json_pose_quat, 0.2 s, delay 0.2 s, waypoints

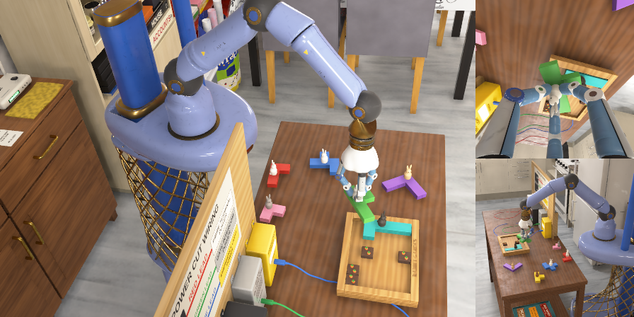R 594 34 129, 5 -16 -99, 99 16 2, 13, tips 0 -14 145, 14 8 145, -12 7 145. Base. Camera 1017 -794 1122, -52 52 -68, 77 63 -11
{"arm": {"position": [0.594, 0.034, 0.129], "rotation": [0.069, 0.648, 0.757, -0.044], "gripper": 0.013, "thumb": [0.000, -0.014, 0.145], "index": [0.014, 0.008, 0.145], "middle": [-0.012, 0.007, 0.145]}, "base": [0.000, 0.000, 0.000]}

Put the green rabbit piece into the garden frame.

{"arm": {"position": [0.652, -0.022, 0.129], "rotation": [0.077, 0.466, 0.881, -0.021], "gripper": 0.025, "thumb": [0.000, 0.013, 0.127], "index": [-0.022, -0.012, 0.114], "middle": [0.021, -0.012, 0.115]}}
